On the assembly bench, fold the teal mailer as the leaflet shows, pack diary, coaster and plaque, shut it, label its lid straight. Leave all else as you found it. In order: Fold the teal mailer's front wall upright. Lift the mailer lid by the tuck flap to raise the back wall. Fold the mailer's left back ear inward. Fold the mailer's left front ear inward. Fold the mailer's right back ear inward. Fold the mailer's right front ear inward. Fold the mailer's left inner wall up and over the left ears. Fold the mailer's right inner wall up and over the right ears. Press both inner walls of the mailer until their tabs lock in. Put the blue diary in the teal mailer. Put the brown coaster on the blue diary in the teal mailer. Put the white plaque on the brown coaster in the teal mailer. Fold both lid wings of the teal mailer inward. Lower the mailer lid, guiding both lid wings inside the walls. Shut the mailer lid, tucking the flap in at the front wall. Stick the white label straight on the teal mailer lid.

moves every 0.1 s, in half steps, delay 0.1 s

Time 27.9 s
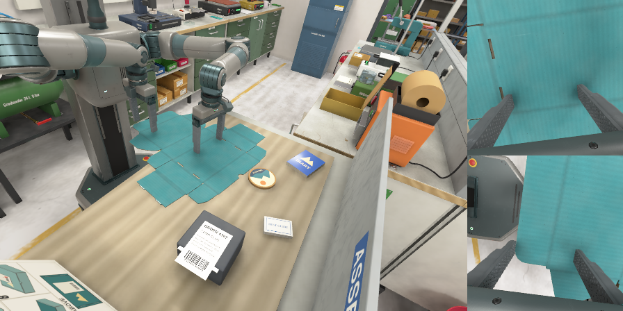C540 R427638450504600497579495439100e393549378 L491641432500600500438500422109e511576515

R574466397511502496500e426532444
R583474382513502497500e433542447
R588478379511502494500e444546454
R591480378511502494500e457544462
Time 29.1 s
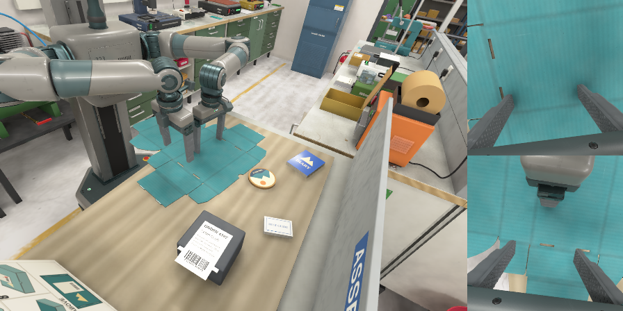C540 R472628401507599510578501437100e385562367 L491641432500600500438500422109e511576515

R628518426493500507500 L500536500
R623528438490500510500 L500538500
R608542451489500512500 L500542500
R591554464489500512500 L500544500
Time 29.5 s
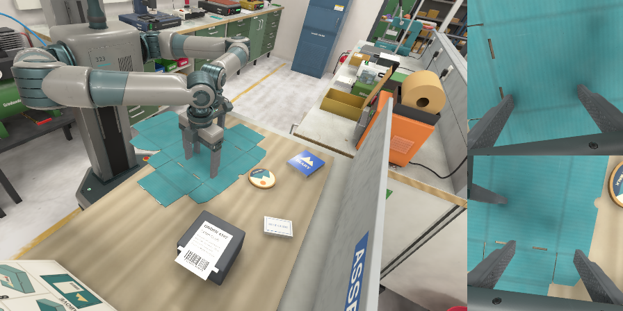C540 R491631389502600507578503437100e403567377 L491641432500600500438500422109e511576515

R562562478490500508500
R535564489493500505500
R515550497
hold
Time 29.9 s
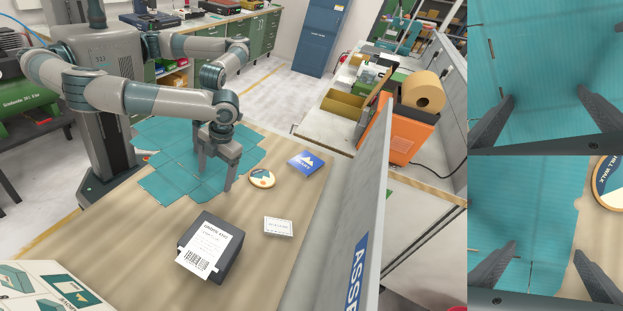C540 R500640385497600503577505437100e418574389 L491641432501600500438500422109e511576515

hold
hold
R495508503 L500546500
R490508508 L500548500
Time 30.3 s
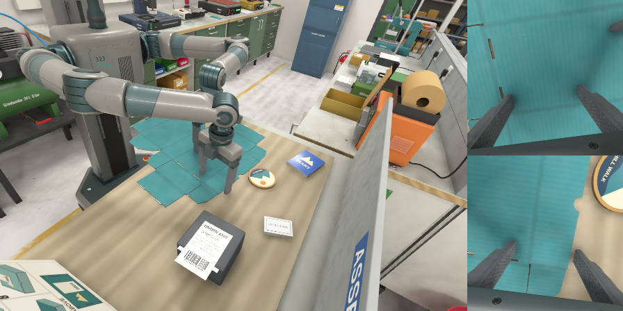C540 R501641385497600502577503437100e418575389 L491641432501600500438500422109e511576515

R483508513
R480508518
R483506515
hold
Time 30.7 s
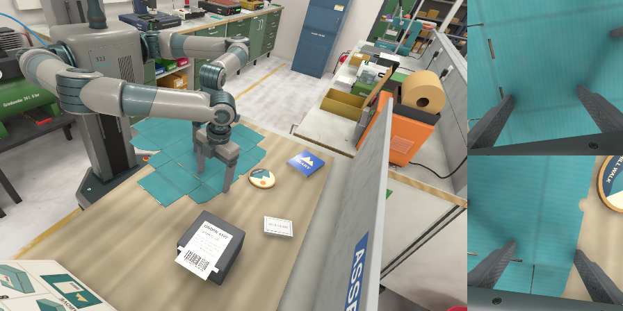C540 R499641386498600501578502437101e416574386 L491641432500600500438500422109e511576515

hold
hold
hold
R490502510
R490494510
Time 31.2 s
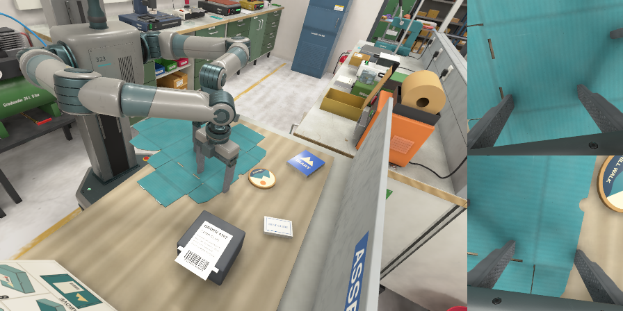C540 R499641386499600501578502437102e415574386 L491641432500600500438500422109e511576515

R490486510
R490478510
R489472512
R487470514e502480509
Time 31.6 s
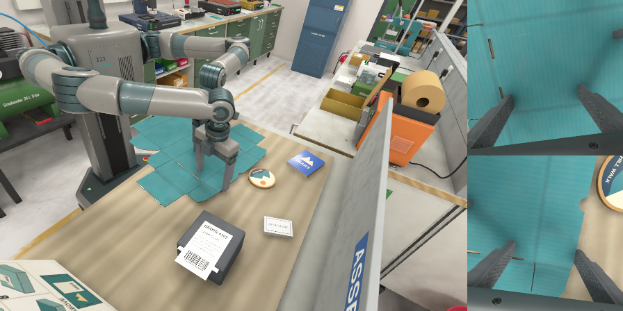C540 R499639386499600501578501437102e415573385 L491641432500600500438500422109e511576515

R484468517
R482470519
R484478517
R487490514
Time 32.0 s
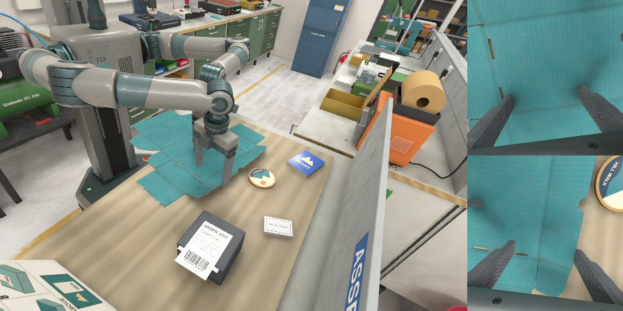C540 R497634387499600501577501437102e413569386 L491641432500600500438500422109e511576515

hold
hold
hold
R504508499
R515516487
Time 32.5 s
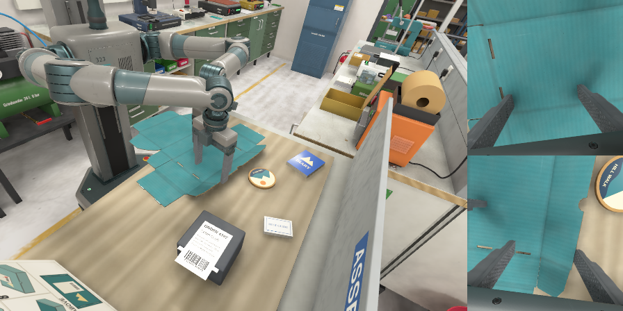C540 R497633388499600501577501437102e413568385 L491641432500600500438500422109e511576515

R522538482
R522556482
R512556490
R500540500
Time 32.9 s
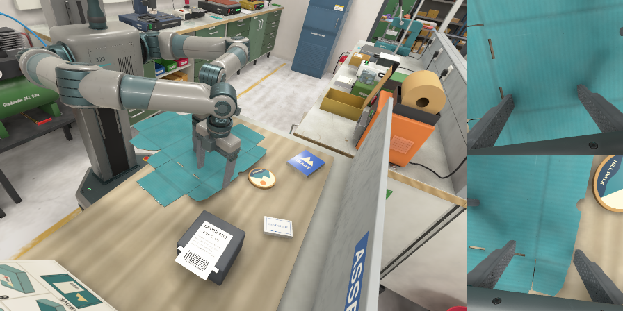C540 R499637386497600502578504437100e417572388 L491641432501600500438500422109e511576515

R490518510
R483502513
R483486515
R483472513
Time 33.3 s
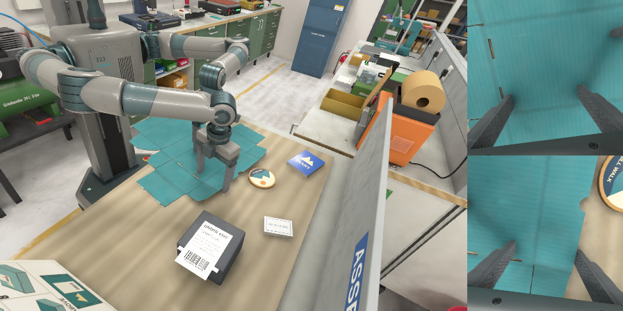C540 R499641386497600502578503437101e416574387 L491641432501600500438500422109e511576515

R478460516
R475454521
R468456524504500503500
R466460526506500501500
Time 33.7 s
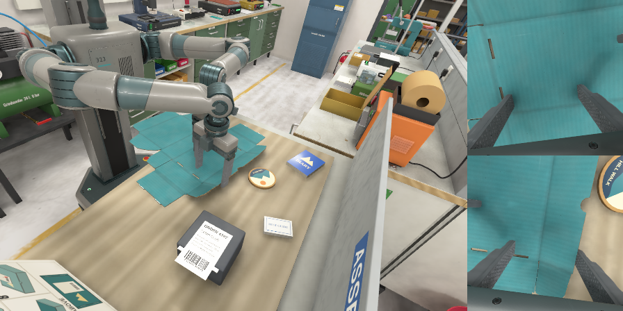C540 R497636388499600501577502437102e413570385 L491641432500600500438500422109e511576515

R473474521
hold
hold
hold
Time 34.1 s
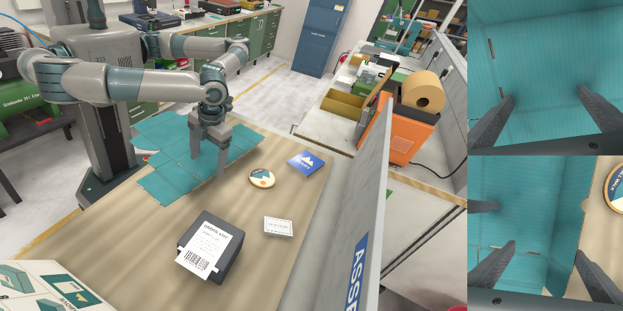C540 R493630391499600503578502437101e409566383 L491641432501600500438500422109e511576515

hold
R483498511506500499500
R471494523511500496500
R459492532516500491500
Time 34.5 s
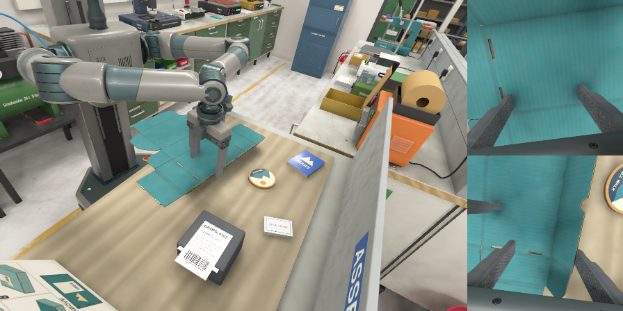C540 R492629392500600504578503437101e409566382 L491641432500600500438500422109e511576515

R452494537519500488500
R453500537519500488500
R456506534518500490500
R461512531516500491500e446510462
